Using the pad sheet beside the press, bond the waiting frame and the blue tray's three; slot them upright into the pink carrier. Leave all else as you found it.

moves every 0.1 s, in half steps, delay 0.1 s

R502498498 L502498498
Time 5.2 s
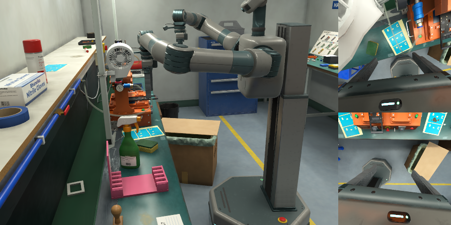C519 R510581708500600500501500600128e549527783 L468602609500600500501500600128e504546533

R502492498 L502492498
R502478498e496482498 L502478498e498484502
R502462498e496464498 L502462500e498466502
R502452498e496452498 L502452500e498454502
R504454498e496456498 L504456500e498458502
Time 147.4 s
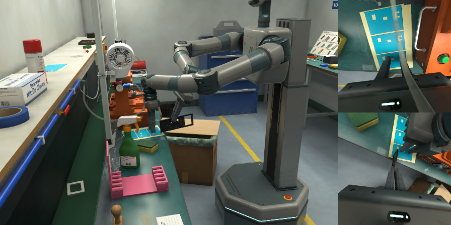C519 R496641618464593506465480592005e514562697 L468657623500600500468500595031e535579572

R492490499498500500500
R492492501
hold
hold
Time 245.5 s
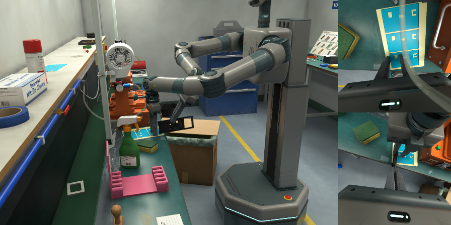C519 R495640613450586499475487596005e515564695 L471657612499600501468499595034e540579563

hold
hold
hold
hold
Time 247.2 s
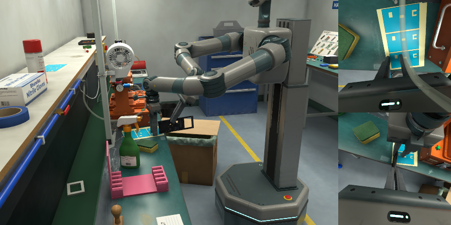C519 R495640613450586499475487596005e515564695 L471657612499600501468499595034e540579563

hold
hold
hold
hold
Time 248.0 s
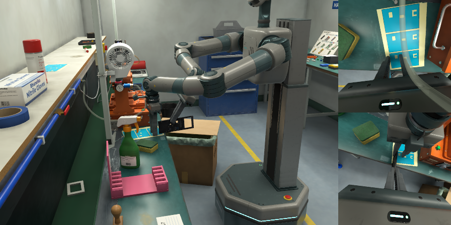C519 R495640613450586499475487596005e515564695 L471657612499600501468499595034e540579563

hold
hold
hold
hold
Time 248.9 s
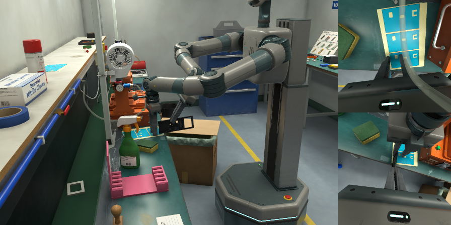C519 R495640613450586499475487596005e515564695 L471657612499600501468499595034e540579563

R500500502
R496506500
R494510500500502502500
R494514500
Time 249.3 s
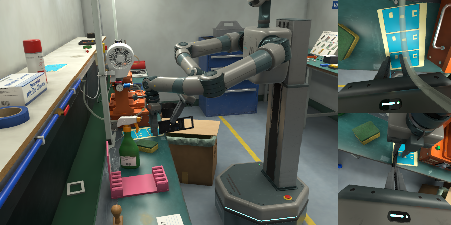C519 R495641613450586499475487596005e515564695 L471657612499600501468499595034e540579563

R496512502
R496508506
R497504510
R495502514502500500500
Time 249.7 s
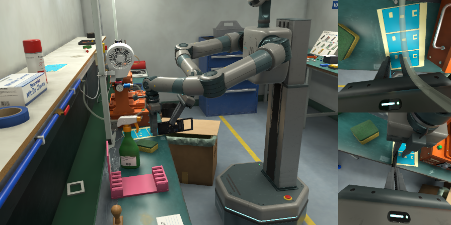C519 R494643613449586499476487596005e515565695 L471657612499600501468499595034e540579563

R495502514504500500500
R495500512508500499500
R495500512510500501500
R497496510
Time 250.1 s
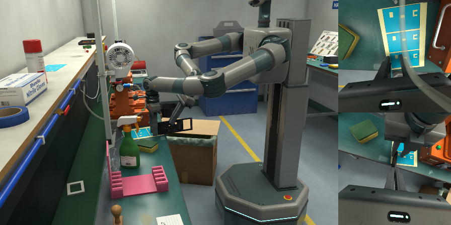C519 R493643614448586499475486596005e515565696 L471657612499600501468499595034e540579563

R498492506
R500488502504500500500
R500486502504500500500
R500486502504500502500 L502512502500500498500
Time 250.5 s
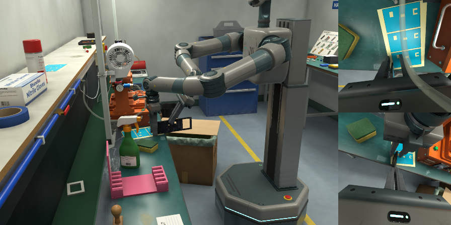C519 R493642615448585503476482595005e515564695 L471657612499600501468499595034e540579563

R500488502 L500512502498500498494
L500510504496500496500
R500494502 L500510506494500498493
hold
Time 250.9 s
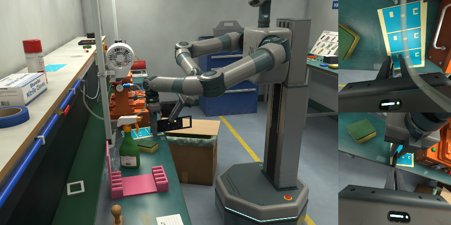C519 R493640615448585504476480595005e515563694 L471657612500600500468500595029e540579564

L500510504496500498500
hold
hold
hold
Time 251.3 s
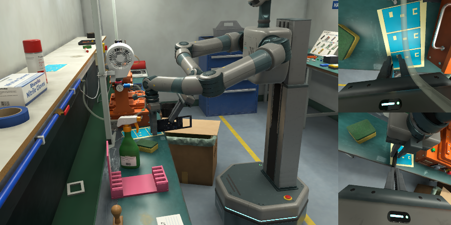C519 R493640615447585504476480595005e515563694 L471657613500600498468501595026e539579565

L502512502498500498503
hold
hold
hold
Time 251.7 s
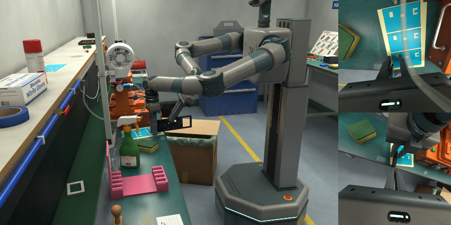C519 R493640615447585504476480595005e515563694 L471657612500600498468502595028e539579565

hold
hold
hold
hold
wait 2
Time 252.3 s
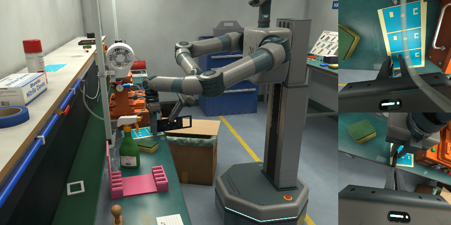C519 R493640615447585504476480595005e515563694 L471657612500600498468502595028e539579565

hold
hold
hold
hold
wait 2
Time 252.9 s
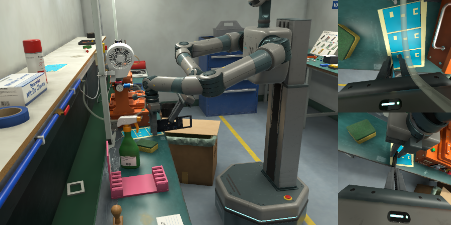C519 R493640615447585504476480595005e515563694 L471657612500600498468502595028e539579565

hold
hold
hold
hold
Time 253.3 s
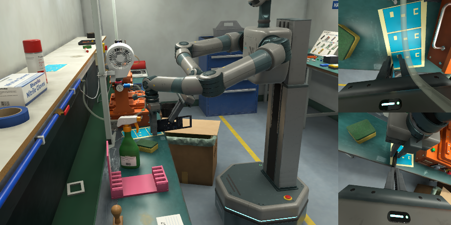C519 R493640615447585504476480595005e515563694 L471657612500600498468502595028e539579565

hold
hold
hold
hold
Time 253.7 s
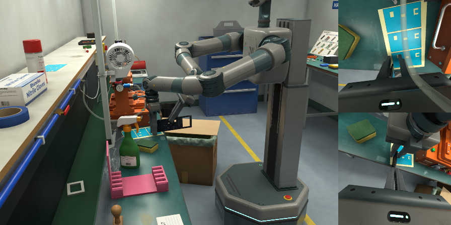C519 R493640615447585504476480595005e515563694 L471657612500600498468502595028e539579565

hold
hold
hold
hold
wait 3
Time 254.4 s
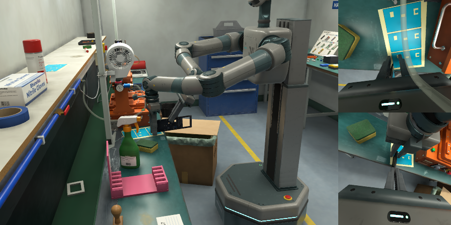C519 R493640615447585504476480595005e515563694 L471657612500600498468502595028e539579565

hold
hold
hold
hold
hold
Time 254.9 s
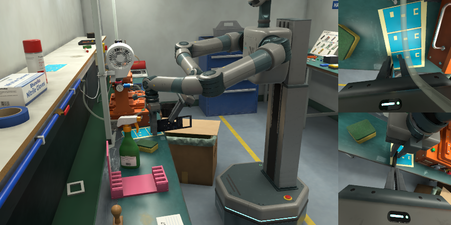C519 R493640615447585504476480595005e515563694 L471657612500600498468502595028e539579565

hold
hold
hold
hold
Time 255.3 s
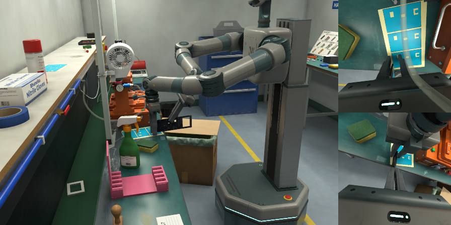C519 R493640615447585504476480595005e515563694 L471657612500600498468502595028e539579565

hold
hold
hold
hold
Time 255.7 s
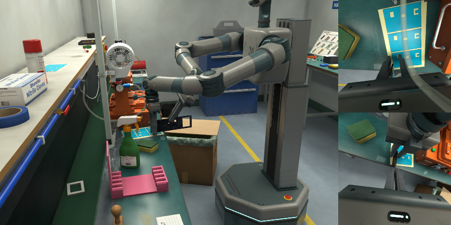C519 R493640615447585504476480595005e515563694 L471657612500600498468502595028e539579565

hold
hold
hold
hold
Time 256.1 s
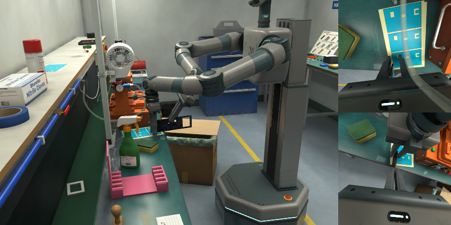C519 R493640615447585504476480595005e515563694 L471657612500600498468502595028e539579565

hold
hold
hold
hold
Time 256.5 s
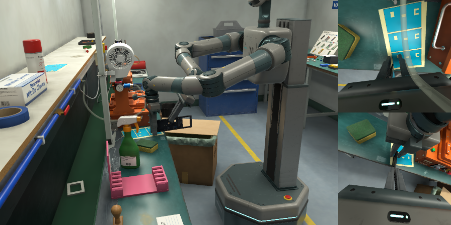C519 R493640615447585504476480595005e515563694 L471657612500600498468502595028e539579565

hold
hold
R502504504494500496500 L500514504
R502506506488498495500 L500516504
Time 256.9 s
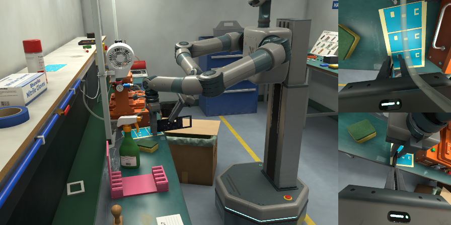C519 R493640615447585504476480595005e515563694 L471657612500600498468502595028e539579565

R502510506486498495500e486508531
R502512502
R502514502
R502512502
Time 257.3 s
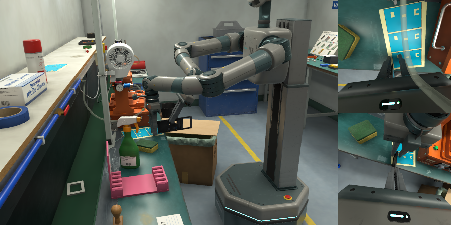C519 R493642616449586498475487596005e514564698 L471657612500600498469502595028e539579565

R498508506
R497504510
R495502512502500500500
R495502512504500502500
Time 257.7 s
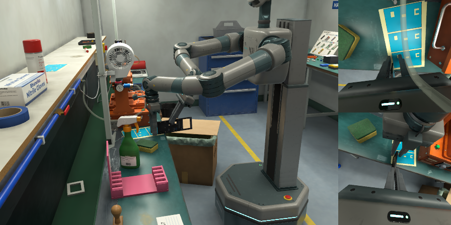C519 R493643616449586498474487596005e513565699 L471657612500600499469501595028e539579565

R495500512508500501500
R495500510510502501500
R495496510510502501500
R497492508508504501500
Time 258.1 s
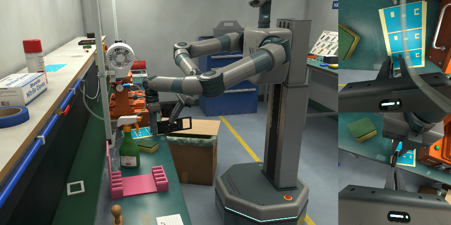C519 R493643617449586499473485595005e513564699 L471657612500600499469501595028e539579565

R497488508
R497486508
R497486508504504502500
R497488508
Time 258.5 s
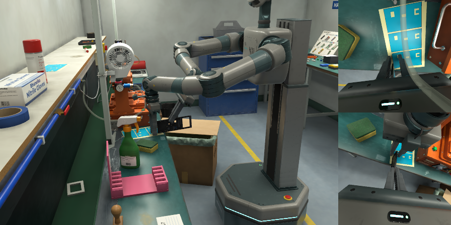C519 R493641617449586500473483595005e513563699 L471657612500600499469501595028e539579565

hold
hold
hold
hold
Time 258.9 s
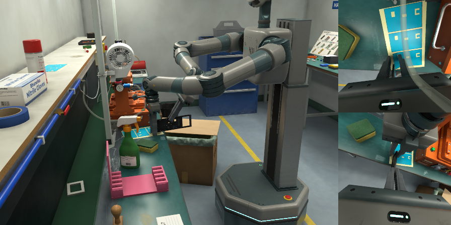C519 R493640617448586501474483595005e513562699 L471657612500600499469501595028e539579565

hold
hold
L500516506
L500516506498498498490
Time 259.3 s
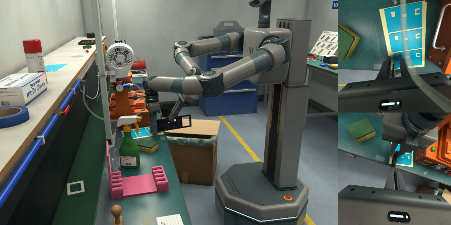C519 R493640618448586501474483595005e513562699 L471657612500600498469502595028e539579565

L501516508
L502516502
hold
hold
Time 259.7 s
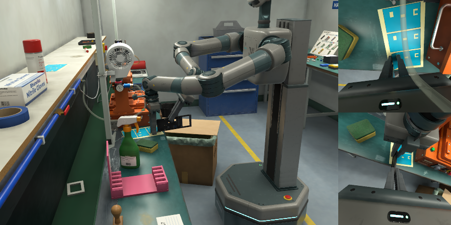C519 R493640618448586501473483595005e513562699 L470657613500600499468501595018e539580565

hold
hold
hold
hold
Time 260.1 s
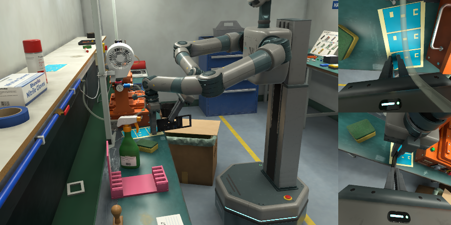C519 R493640617448585501473483595005e513562698 L470657613500600499468501595018e539580565

hold
hold
hold
hold
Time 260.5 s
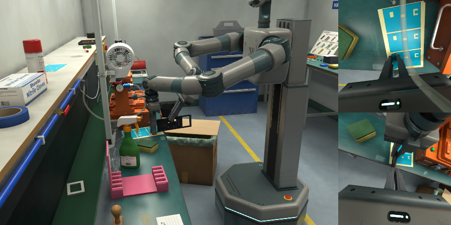C519 R493640617448585501473483595005e513562698 L470657613500600499468501595018e539580565

hold
hold
hold
hold
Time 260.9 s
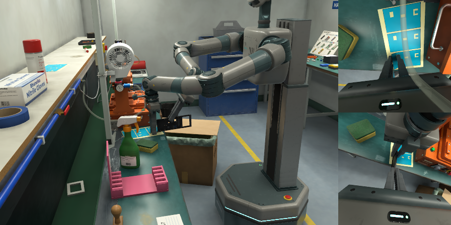C519 R493640617448585501473483595005e513562698 L470657613500600499468501595018e539580565

hold
hold
hold
hold
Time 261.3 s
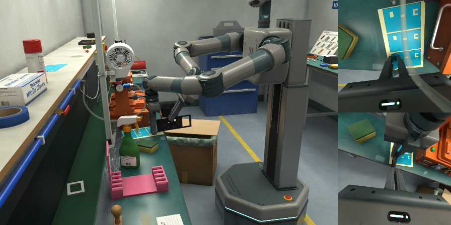C519 R493640617448585501473483595005e513562698 L470657613500600499468501595018e539580565

hold
hold
hold
hold
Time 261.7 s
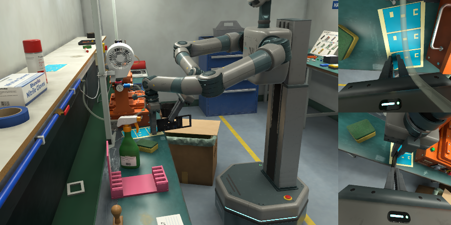C519 R492640618448585501474483595005e513562698 L470657613500600498468502595018e539580565

hold
hold
hold
R504498496498500500500
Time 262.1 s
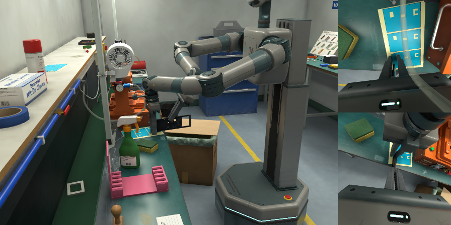C519 R492640618448585503475482595005e514562698 L470657613500600498468502595018e539580565

R505500492496500498500
R509504487494500498500
R507510489494500498500 L502516502498500498500
R506514496494500498500
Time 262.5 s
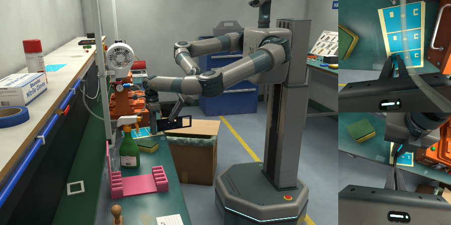C519 R493640617448586502475483595005e514563697 L470657613500600498468502595018e539580565

R502516500494500496500
R502514502 L502512502
R500512502 L502508504
R500506502 L502504504
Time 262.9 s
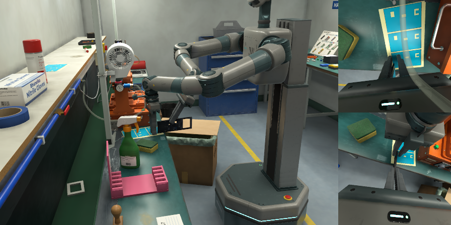C519 R494643616449586499475486596005e514565698 L470657613500600498468502595018e539579565

L502500502
L500496504
L500494506500500498500
L499492508
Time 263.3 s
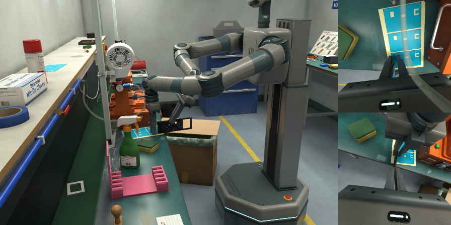C519 R493643616449586499475486596005e514565699 L470656613500600498468502595018e539579565

L499490510502500500500
L499488510
L499490510504500500500
L501492508e494496506
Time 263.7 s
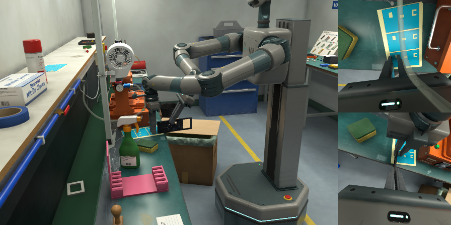C519 R493643616449586499475486596005e514565699 L470655615500600499468501595018e538579566

L500496506e494494506
hold
hold
hold
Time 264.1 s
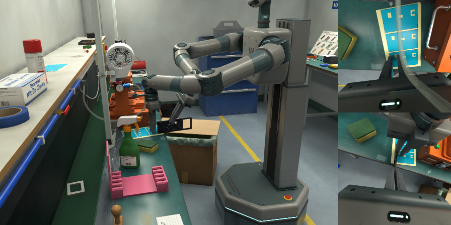C519 R493643616449586499475486596005e514565699 L470655615500600500469500595018e538578566

L500496502500498500492
hold
hold
hold
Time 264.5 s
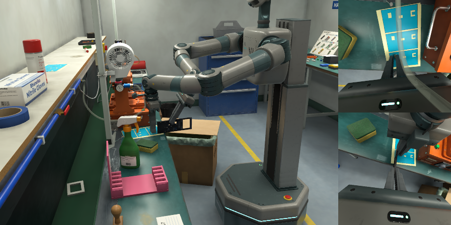C519 R493643616449586499475486596005e514565699 L470655615500600500468500595010e538578565

hold
L502498502500500498490
hold
hold
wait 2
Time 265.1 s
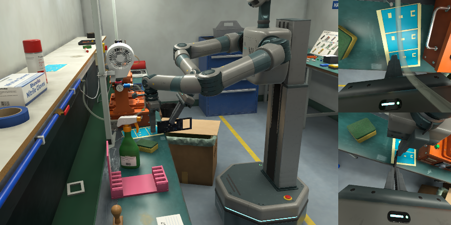C519 R493643616449586499475486596005e514565699 L470655615500600500468500595000e538578565

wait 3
R500498506
R499494508500502498500
R499488508
R500482504e500488498 L502498502498500498518
R504482496e502486494
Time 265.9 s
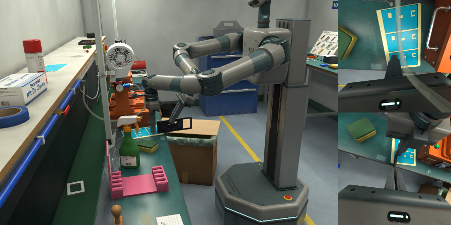C519 R493643617450586499475487596005e513565699 L470655615500600500468500595000e538578565

R507486489 L502498498496502498533
R507492485 L502498494
R505494488 L503498492496500496500
R503496492 L504502494
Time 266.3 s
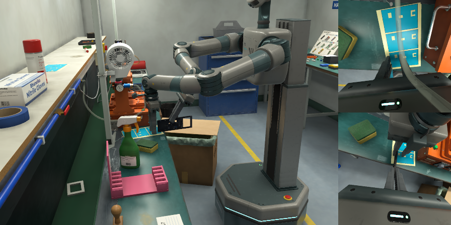C519 R494641615450586499476487596005e514563698 L470655615500600499469501595033e538578566

L504506496
L504512500
L502516500
L502516502500500500500
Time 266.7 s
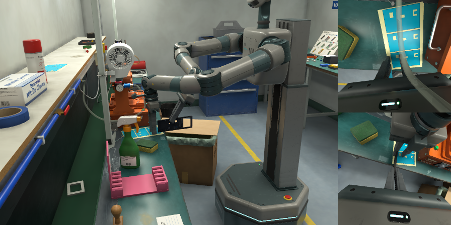C519 R494640614450586499476487596005e514563697 L470656614501600497468503595033e538578566

L502516500
hold
R500500502 L502516500
hold
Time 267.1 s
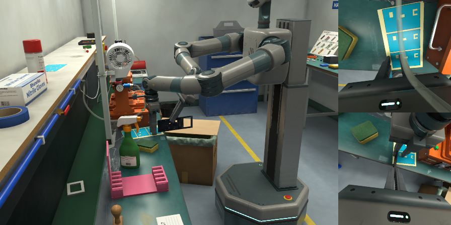C519 R494640614450586499476487596005e514563696 L470656614500600498469502595033e538579566

hold
hold
hold
hold
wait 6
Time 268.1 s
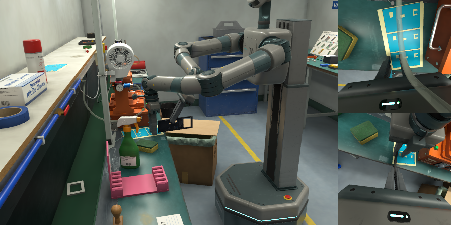C519 R494640614450586499476487596005e514563697 L470657614500600498469501595033e538579566

hold
hold
hold
hold
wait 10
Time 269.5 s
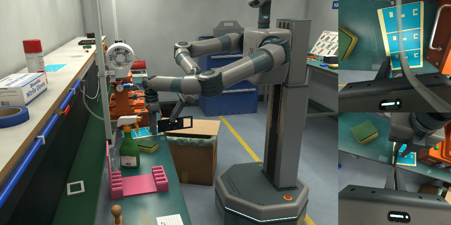C519 R494640614450586499476487596005e514563697 L470657614500600498469501595033e538579566

hold
hold
hold
hold
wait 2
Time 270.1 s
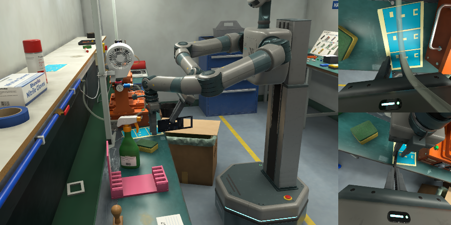C519 R494640614450586499476487596005e514563697 L470657614500600498469502595033e538579566

hold
hold
hold
hold
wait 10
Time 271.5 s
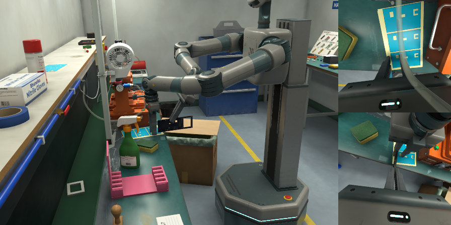C519 R494640614450586499476487596005e514563697 L470657614500600498469501595033e538579566

hold
hold
hold
hold
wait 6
